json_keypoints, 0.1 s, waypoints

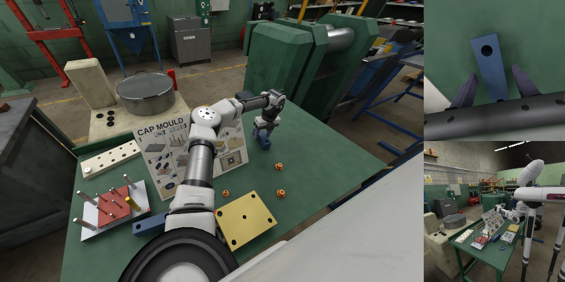R 638 -518 43, 1 0 -100, -20 -98 0, 60. Base. Head -26 47. Camera 242 -35 606, 62 -30 -73, -43 -90 0
{"arm": {"points": [636.3, -517.4, 163.1, 645.6, -478.7, 43.0, 629.8, -557.3, 43.2]}, "base": [0.0, 0.0, 0.000], "head": [-0.448, 0.817]}

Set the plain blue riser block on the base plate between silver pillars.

{"arm": {"points": [635.8, -517.4, 157.8, 641.1, -498.3, 37.8, 633.1, -537.7, 37.9]}, "base": [-0.3, 0.1, 0.000]}
